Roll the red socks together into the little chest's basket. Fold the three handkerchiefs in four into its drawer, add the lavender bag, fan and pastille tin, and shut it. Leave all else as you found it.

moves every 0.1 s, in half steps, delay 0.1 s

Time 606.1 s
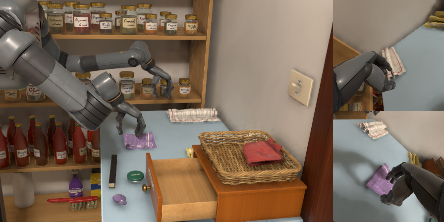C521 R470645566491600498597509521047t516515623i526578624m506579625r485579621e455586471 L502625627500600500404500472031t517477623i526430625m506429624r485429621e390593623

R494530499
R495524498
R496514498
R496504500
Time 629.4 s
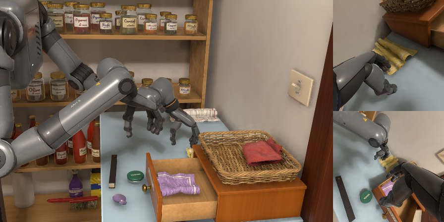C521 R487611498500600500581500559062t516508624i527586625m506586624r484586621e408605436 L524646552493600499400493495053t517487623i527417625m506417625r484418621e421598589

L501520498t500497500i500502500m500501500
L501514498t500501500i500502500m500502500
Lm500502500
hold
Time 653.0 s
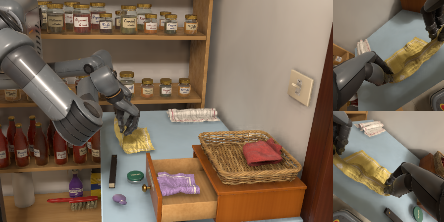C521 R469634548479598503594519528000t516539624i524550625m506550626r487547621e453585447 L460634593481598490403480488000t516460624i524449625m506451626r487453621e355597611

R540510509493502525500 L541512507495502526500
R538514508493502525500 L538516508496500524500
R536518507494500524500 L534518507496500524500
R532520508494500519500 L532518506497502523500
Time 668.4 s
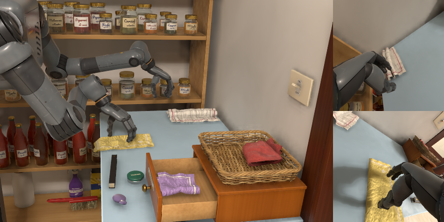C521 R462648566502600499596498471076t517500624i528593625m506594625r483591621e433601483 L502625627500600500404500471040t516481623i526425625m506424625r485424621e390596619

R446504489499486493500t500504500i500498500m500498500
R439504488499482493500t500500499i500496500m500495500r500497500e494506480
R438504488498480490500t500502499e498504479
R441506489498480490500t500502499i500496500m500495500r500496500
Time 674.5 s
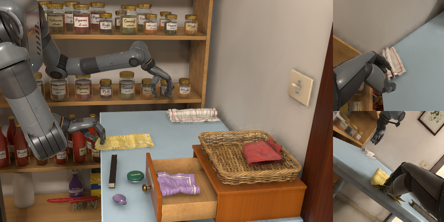C521 R443651561556582515579442521000t516538625i524551625m506550626r487548621e426607466 L502625627500600500404500471040t516481623i526425625m506424625r485424621e390596619

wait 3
Rt502515495
hold
hold
R502492501498500505500
R505484502497500512500
R510476502495500515500e514494493
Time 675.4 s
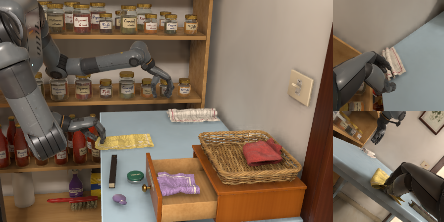C521 R443649561553583514581445521000t516539625i524551625m506550626r487548621e426607465 L502625627500600500404500471040t516481623i526425625m506424625r485424621e390596619

R512470503496500520500e514494493
R514468504494502524500e510496493
R514470504494502524500e506496496
R520470504494502524500
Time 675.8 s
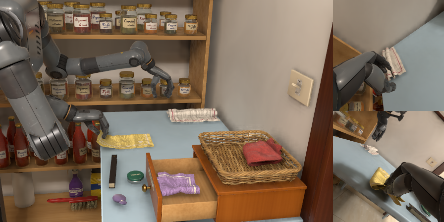C521 R445644562540591511588459523000t516539625i524552625m506550626r487548621e428606464 L502625627500600500404500471040t516481623i526425625m506424625r485424621e390596619

R525470507493500525500
R529468509491500529500
R533470510491502529500
R535476509491502529500
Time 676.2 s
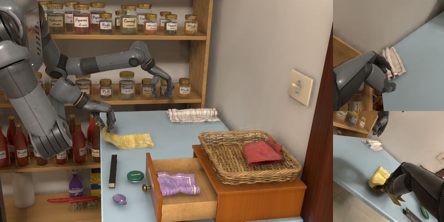C521 R450638563520598505595479524000t516539625i524552625m506550626r487548621e430605464 L502625627500600500404500471040t516481623i526425625m506424625r485424621e390596619

R538482508491500529500
R541486512493500530500
R543490511493502530500e520490529
R543492511493500530500
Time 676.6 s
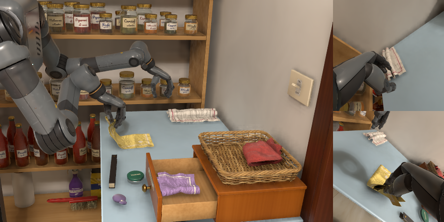C521 R458634565498600500597502525000t516539625i524552625m506550626r487548621e431604469 L502625627500600500404500471040t516481623i526425625m506424625r485424621e390596619

R543496511491500529500
R539500511491500529500e527480532
R537504510494502528500e541472525
R537510510494502528500e546468520
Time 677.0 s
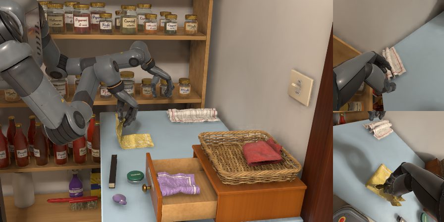C521 R466634567475597493594525524000t516539625i524552625m506550626r487548621e437601476 L502625627500600500404500471040t516481623i526425625m506424625r485424621e390596619

R536514507493500525500e543466521
R534516507493500525500e539464520
R533518508494502524500e539462522
R531520509497502523500e536462523
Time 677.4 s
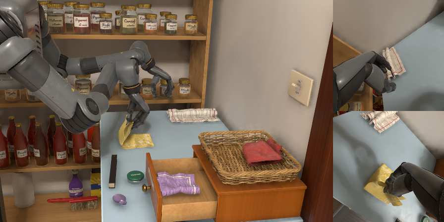C521 R473637569457589489587545522000t516539625i524552625m506550626r487548621e446593481 L502625627500600500404500471040t516481623i526425625m506424625r485424621e390596619

R530522507497500523500e529464524
R528524506496500520500e519470530
R526524505496502518500
R524526504497502516500
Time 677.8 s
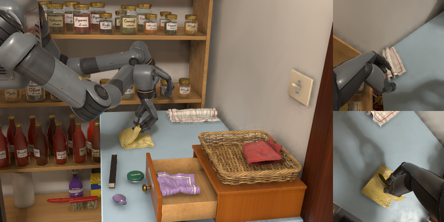C521 R478642570443581485578559520000t516539625i524552625m506550626r487548621e452586486 L502625627500600500404500471040t516481623i526425625m506424625r485424621e390596619

R522526505495500515500e507472538
R519524506496500514500e508466541
R520520504497500512500e505464544
R518518504496500514500e496460553
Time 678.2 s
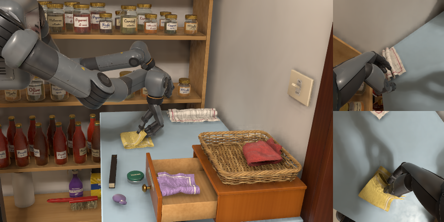C521 R483647571433573483571569517000t516539625i524552625m506550626r487548621e454580495 L502625627500600500404500471040t516481623i526425625m506424625r485424621e390596619

R516512503497500512500e493462550
R513504501502502496500t501510496i499493497m500497497r500502500e509490504
R511500500504502480500t501506498i500497499m500500498r500503500e521510452
R505500498507500470500t501497499i501508501m500508499r499509500
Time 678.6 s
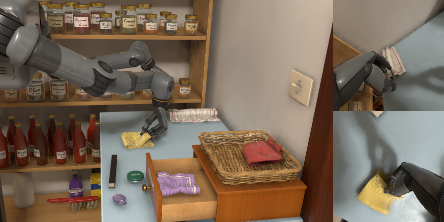C521 R486649572431571483569571517000t516539624i524552625m506551626r487549621e454573503 L502625628500600500404500471040t516481623i526425625m506424625r485424621e390596619

R501498498508500467500t501501499i500502499m500503499r500505500
R499498502510500467500t501495499i501509500m500508499r499507500
R501498503508500467500t500498500i500501499m500502500r500503500
R502498501508500467500t500493500i501506500m500507500r499508500
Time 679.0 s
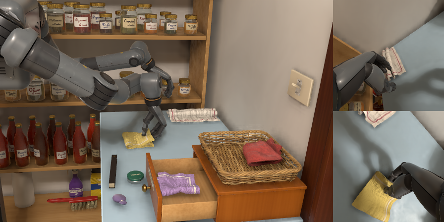C521 R487649572451586488584550520004t517537623i524558625m506557624r487556621e457578490 L502625627500600500404500471040t516481623i526425625m506424625r485424621e390596619

R501500498508500468500t500497500i500502499m500502500r500504500
R503502499508500468500t500492500i501507500m500507500r499508500
R502502501508498467500t500497500i500502500m500502500r500502500e501508474
R501502503507498470500t500493500i501507500m500507500r499507500
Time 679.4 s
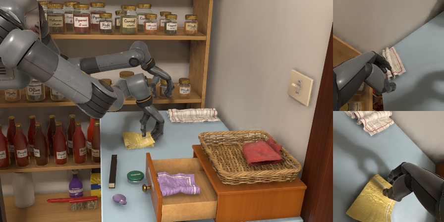C521 R488650573474596494594527523015t517531623i525563624m506563624r486563621e457582483 L502625627500600500404500471040t516481623i526425625m506424625r485424621e390596619

R500502500507500475500t500497500i500502500m500502500r500502500
R500502500505500483500t500494500i501506500m500505500r500505500
R501502498502500490500r500503500
Ri500503500m500503500
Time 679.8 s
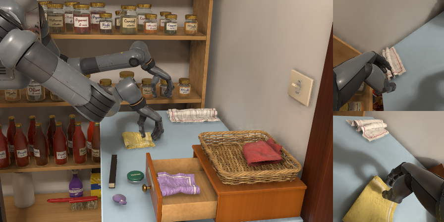C521 R489650573490600498597510524025t517526623i525568625m506567624r486568621e457583479 L502625627500600500404500471040t516481623i526425625m506424625r485424621e390596619

hold
R500500500
hold
R500496500t500498500i500502500m500502500r500502500
R502484501
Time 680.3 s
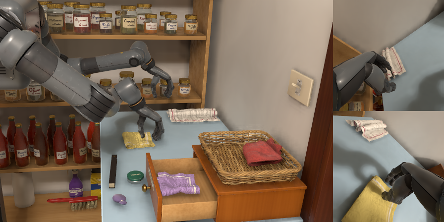C521 R489650573491600498597509524029t517524623i526570625m506570624r485570621e456583479 L502625627500600500404500471040t516481623i526425625m506424625r485424621e390596619

R504472500t500497500i500503500m500503500r500503500
R504468500
R500470500t500497500i500503500m500503500r500503500
R484482497t500497500i500503500m500503500r500503500
